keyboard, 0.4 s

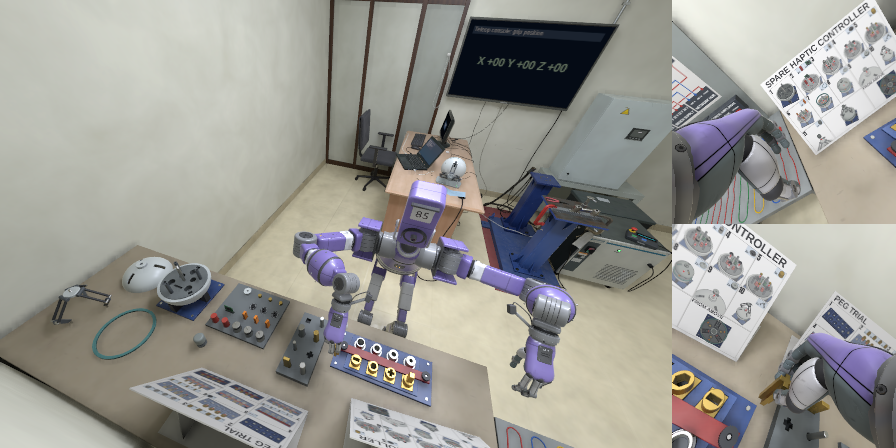R 50 836 381, 0 100 -1, -32 -1 -95, 11, tips 16 36 123, 24 61 125, 6 61 125, -10 44 56. L 568 757 266, 0 100 0, 31 0 95, 50, tips 15 -14 124, 24 -80 125, 6 -79 125, -10 -40 66. Base. Camera 1000, 3 63 78, 100 -6 0

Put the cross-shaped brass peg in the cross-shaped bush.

R> d92 f1 s18 x10
